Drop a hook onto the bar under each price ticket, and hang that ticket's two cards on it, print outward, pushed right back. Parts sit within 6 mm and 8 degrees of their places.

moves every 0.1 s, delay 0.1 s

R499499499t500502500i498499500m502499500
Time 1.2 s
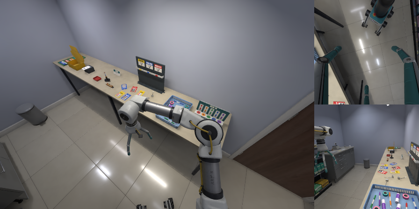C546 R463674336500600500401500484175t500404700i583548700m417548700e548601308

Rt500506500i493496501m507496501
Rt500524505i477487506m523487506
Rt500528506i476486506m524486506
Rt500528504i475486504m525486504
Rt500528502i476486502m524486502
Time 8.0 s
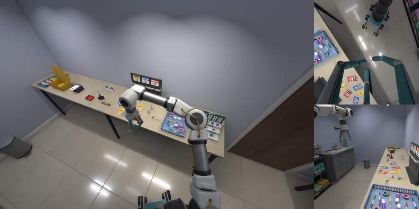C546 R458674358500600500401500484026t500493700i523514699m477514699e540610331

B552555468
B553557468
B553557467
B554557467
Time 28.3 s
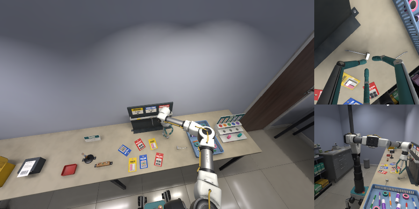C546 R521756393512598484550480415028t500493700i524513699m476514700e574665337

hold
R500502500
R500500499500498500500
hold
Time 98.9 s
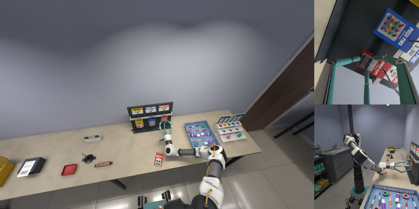C546 R514737416486495599501400495050t500471699i528517699m472517700e597694319

Rt500505499i487496497
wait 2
R499499499t500502500i494498499m506497499
Rt500501500i500499500m501500500
R499500499t500499500i501500500m499501500
Rt500498500i501501500m499501500
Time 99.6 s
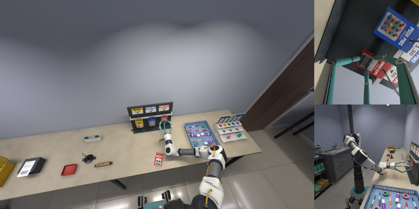C546 R514737416486495599501400495052t500470699i529517700m471517700e596694319

Rt500498500i501501500m498501500
Rt500497500i502502500m498501500
Rt500494500i504503500m496502500
Rt500494500i503501500m497501500
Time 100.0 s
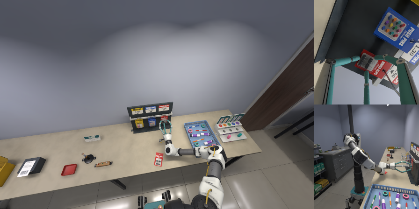C546 R514737416486495599501400495057t500467699i531519700m469518700e596694319

hold
hold
hold
R500498498
R500498497
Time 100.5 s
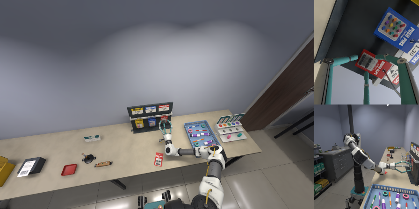C546 R514737416486495599501400495064t500462699i533519699m467519700e596694319

R500498494
R501499487
R502499478
R500502469495500500500e512499491
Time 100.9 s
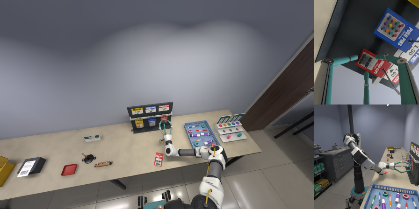C546 R515737413486495599501400495064t500462699i533519699m467519700e598694318

R493507463485500500500e513494492
R485512460474501501500e512490495
R479515458465501501500e510486498
R476517456460502501500e506484503
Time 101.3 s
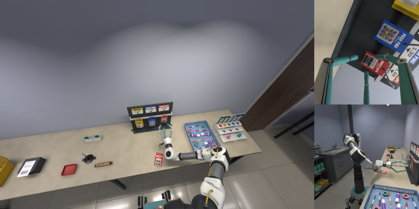C546 R513741404486511598501401511064t500462699i533519699m466519700e600693316

R475517453458502501500e501482507
R476516450457503501500e497480511
R477514447457503500500e493479514
R479513444457504500500e490478516
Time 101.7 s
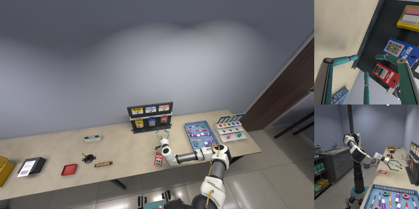C546 R506750388489556582504417556064t500462699i533519699m466519700e600687320

R481512440457505499500e487478517
R483510437457506499500e485479517
R485508434458507498500e485482516
R486506431459507498500e484483515
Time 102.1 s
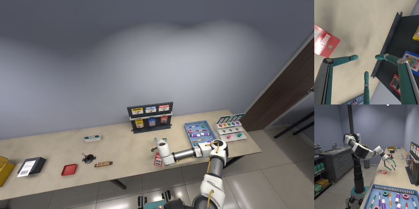C546 R501755368493586551508449586064t500462699i533519699m466519700e595681325

R488504429461508498500e484487513
R490502430465508497500e486490511
R493501435469507497500e489494508
R496501445476506497500
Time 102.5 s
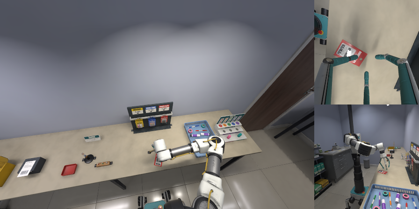C546 R498758345497599517515484598064t500462699i533519699m466519700e590678329

R498503458482504498500
R499503472489503498500
R499503484
R499501492497501499500
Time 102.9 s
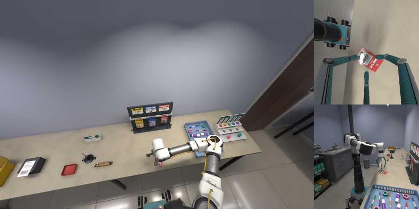C546 R498759333500600501518499598064t500462699i533519699m466519700e589678330

hold
hold
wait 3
R500506499
R502513498
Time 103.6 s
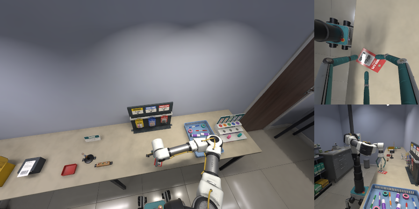C546 R498759333500600500519500598064t500462699i533519699m466519700e589678330

R503520498
R503523499
R503522499
R501520499
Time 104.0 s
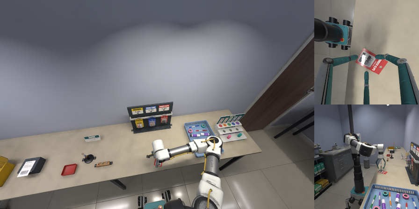C546 R499765332500600500519500598064t500462699i533519699m466519700e589682329

R500515499
R499511498500500501500
R499506499
hold
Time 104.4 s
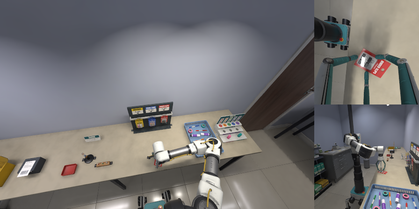C546 R499770332500600500519500598064t500462699i533519699m466519700e589684328

hold
hold
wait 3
Rt500504501i496498500m505498500
hold
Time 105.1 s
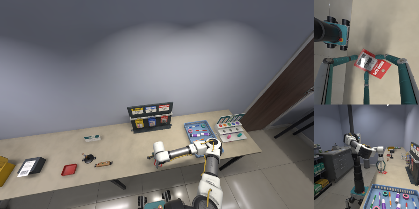C546 R499771332499600500519500598062t500462699i533519700m467519700e590684328

Rt500505500i496497500m505497500
Rt500506500i496497500m505497500
Rt500506500i499500500m501499500
Rt500503499i496498499m504498499
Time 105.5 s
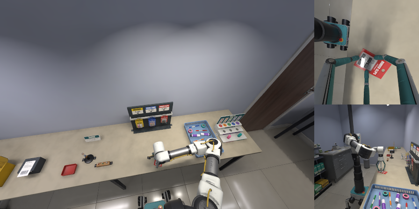C546 R499771332499600500519500598053t500469700i530517700m471517700e590684328

Rt500505498i489494497m510494497
Rt500506498i487493497m513493497
R499495500m512495497
R499486501501500500500i489495498
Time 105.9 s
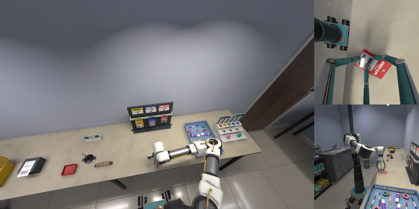C546 R499770332499600500519500598050t500470699i528516699m472515699e590684328

R498475510504499500500e503484503
R496465522507498501500e503478504
R494462538513496501500e503476505
R493466553520495502500
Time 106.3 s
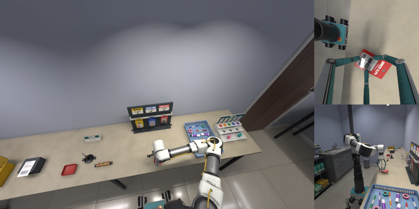C546 R498762338499600506517495598050t500470699i529516699m473515699e590679329

R494474563527493503500
R497483567533492503500
R501490565538491503500i488496498m512497498
R505496560541491502500e517518485
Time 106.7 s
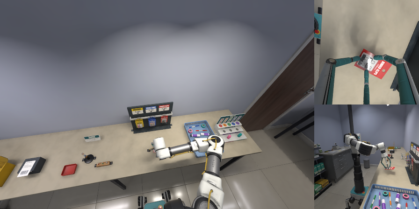C546 R497756360494593535510466593050t500470699i529516699m473516699e592678328

R509498552544491501500e520524481
R514498544546492501500e522527477
R519496535547492500500e524529473
R524493527547493500500e524528471
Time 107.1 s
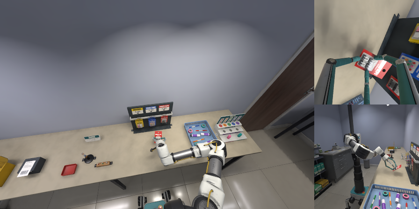C546 R501753379489568572504428569050t500470699i529516700m473516700e597686323

R529487520547494499500t500504499i487496497m512495497e524525471
R533480514547495499500e522520473
R535474509544496499500e521513476
R534470506540497499500e518507480
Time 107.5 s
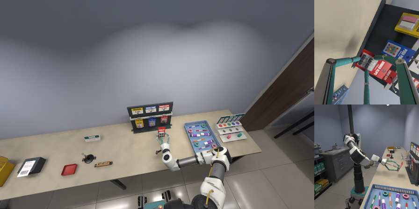C546 R510746387485528595501404528050t500470699i528516699m473516699e603692315

R528470505532498499500e514501486
R520475506523499500500
R512481506515499500500
R506489505
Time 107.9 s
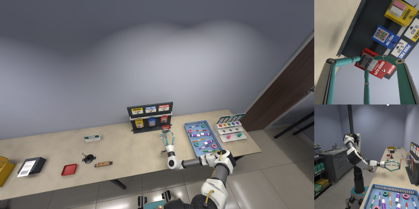C546 R518737389484500599500400500050t500470699i528516699m473516699e606693311

Rm513497497
R500496501502500500500
hold
R499498499
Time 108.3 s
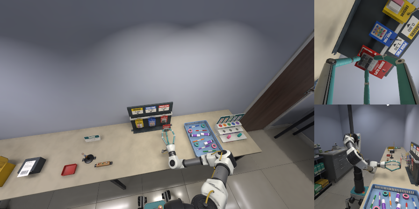C546 R518735390483496599500400496050t500470699i529516699m473516699e607693311

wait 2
R498498505501501501500
R497497511501502502500
R496497516t500503500i487497497m512497497
R496498517500502501500
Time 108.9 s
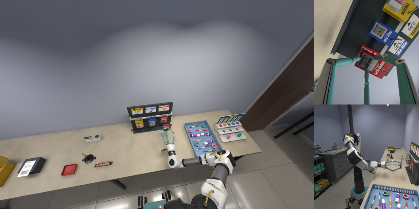C546 R518735393485495599502400495050t500470699i528517699m473516699e605694312

R496501517
R496504517e493499507
R496504521e492498508
R495502525e491497509
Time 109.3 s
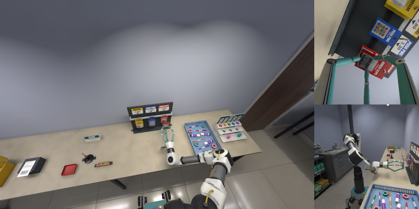C546 R517736398486495599502400495050t500470699i528517699m473516699e603694313

R494500528e491498509
R494500528e491498509
R495500524
R496500519
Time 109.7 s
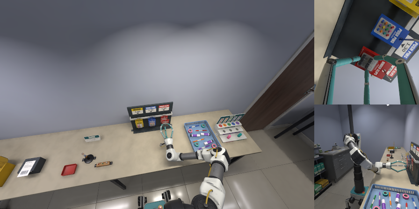C546 R516737407486495599502400495050t500470699i528517699m473516699e600693317

R497499513
R498499508
R498499504
hold
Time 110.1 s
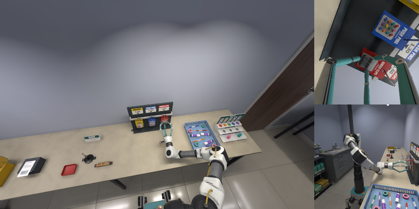C546 R515737411486495599502400495050t500470699i528517699m473516699e598693318

hold
hold
R499499500t500502499i490498498m509498498
R499500500t500501500i497499500m503499500
Rt500499500i501500500m499500500
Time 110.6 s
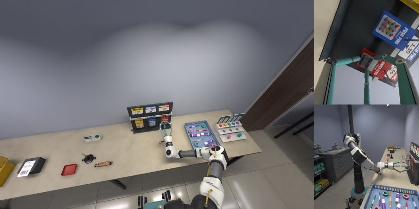C546 R515737411486495599502400495051t500470699i529517699m472517699e598693318

R499500498t500499500i501501500m499501500
R500498495t500498500i501501500m499501500
R501497490t500497500i502501500m498502500
R502497481t500493500i504503500m496503500
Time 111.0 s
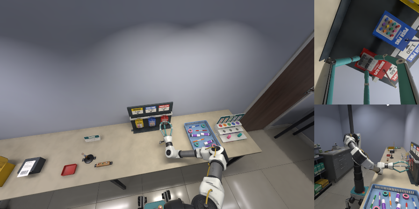C546 R515737410486495599502400496055t500468699i531518700m470518700e599693318

R504498470m496502500e511500491
R506499454i502501500e515501487
R508500442m499500500e518503483
R508501436e518505481
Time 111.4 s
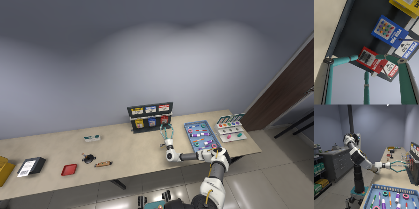C546 R517737399486496599502400496064t500462699i534520700m467519700e602694314

R508500437e517506481
R506500447e513506484
R505500460e510505487
R503499474
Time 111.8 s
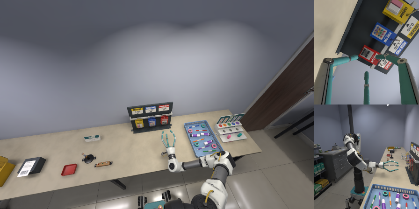C546 R519737383486496599502400496064t500462699i534520700m467519700e606696310

hold
hold
R499499497
hold
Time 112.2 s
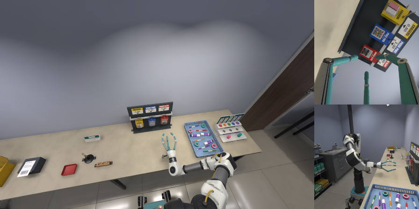C546 R520738379486495599502400496064t500462699i534520700m467519700e607696309

hold
hold
hold
hold
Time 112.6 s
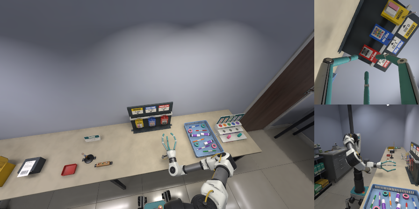C546 R520738379486495599502400495064t500462699i534520700m467519700e607697309

hold
hold
hold
hold
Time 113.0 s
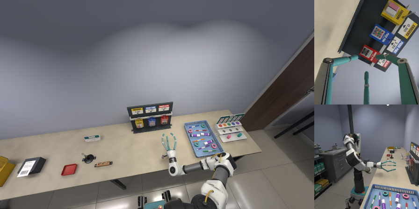C546 R520738379486495599502400495064t500462699i534520700m467519700e607697309

done
